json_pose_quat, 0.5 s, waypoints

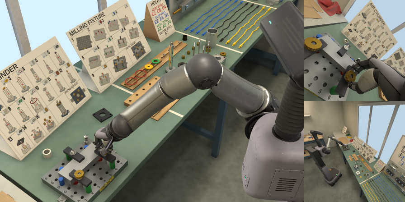R 560 -138 932, 0 1 -100, 78 -63 -1, 18, tips 5 25 103, 22 56 105, 5 55 104, -8 36 47. Base. Camera 335 636 1819, 6 -76 -65, -100 -8 -1
{"arm": {"position": [0.560, -0.138, 0.932], "rotation": [0.004, -0.903, -0.429, -0.001], "gripper": 0.018, "thumb": [0.005, 0.025, 0.103], "index": [0.022, 0.056, 0.105], "middle": [0.005, 0.055, 0.104], "ring": [-0.008, 0.036, 0.047]}, "base": [0.000, 0.000, 0.000]}

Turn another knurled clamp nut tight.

{"arm": {"position": [0.560, -0.137, 0.933], "rotation": [0.003, -0.982, -0.191, 0.000], "gripper": 0.001, "thumb": [0.015, 0.049, 0.094], "index": [0.018, 0.043, 0.101], "middle": [0.005, 0.046, 0.100]}, "base": [0.000, 0.000, -0.001]}
